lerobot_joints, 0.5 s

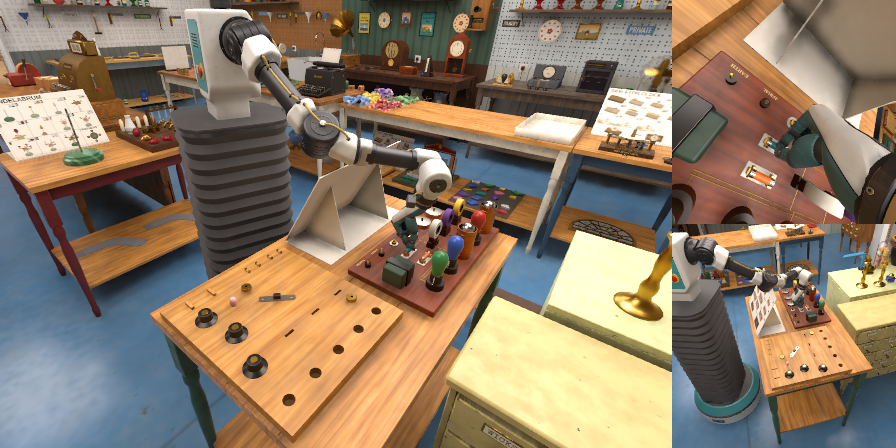R joints 14 51 54 63 -94 -138, 287 -615 32, 12 -28 -95, -32 89 -31, 0, tips 15 39 125, 17 49 125, 6 44 72, -10 41 64, -22 40 58. Torso joints 445. Base. Camera -324 -1220 597, 44 74 -51, 86 -50 1
{"j1.pos": 13.6, "j2.pos": 50.6, "j3.pos": 54.3, "j4.pos": 63.1, "j5.pos": -93.5, "j6.pos": -138.4, "grip.pos": 0, "thumb_x.pos": 14.6, "thumb_y.pos": 38.8, "thumb_z.pos": 125.1, "index_x.pos": 17.0, "index_y.pos": 49.3, "index_z.pos": 124.9, "middle_x.pos": 6.2, "middle_y.pos": 43.7, "middle_z.pos": 72.3, "ring_x.pos": -9.9, "ring_y.pos": 40.7, "ring_z.pos": 64.1, "little_x.pos": -21.6, "little_y.pos": 39.7, "little_z.pos": 57.6, "t1.pos": 445.4, "forward.pos": 0.0, "left.pos": 0.0, "turn_left.pos": 0.0}

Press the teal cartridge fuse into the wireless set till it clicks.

{"j1.pos": 16.5, "j2.pos": 49.0, "j3.pos": 49.4, "j4.pos": 60.5, "j5.pos": -92.9, "j6.pos": -141.4, "grip.pos": 0, "thumb_x.pos": 15.5, "thumb_y.pos": 48.5, "thumb_z.pos": 121.1, "index_x.pos": 18.2, "index_y.pos": 41.6, "index_z.pos": 121.7, "middle_x.pos": 6.2, "middle_y.pos": 43.7, "middle_z.pos": 68.8, "ring_x.pos": -9.9, "ring_y.pos": 41.1, "ring_z.pos": 61.1, "little_x.pos": -21.0, "little_y.pos": 39.7, "little_z.pos": 55.3, "t1.pos": 445.0, "forward.pos": 0.0, "left.pos": 0.0, "turn_left.pos": 0.0}
